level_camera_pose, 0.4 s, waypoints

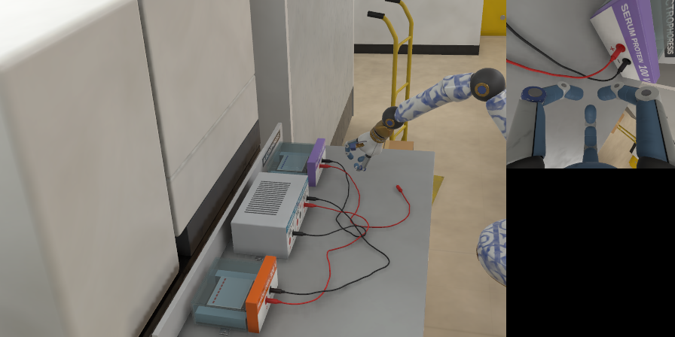R 285 1028 1954, -44 81 39, 4 -41 91, 25, tips 0 -20 133, 17 10 132, -18 10 132. Base. Camera 1109, -3 47 88, 100 7 0
R571757738456581539504459591025t500500500i500500500m500500500 B500500500

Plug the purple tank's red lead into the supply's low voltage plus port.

R588758727476585546546468583025m500501500
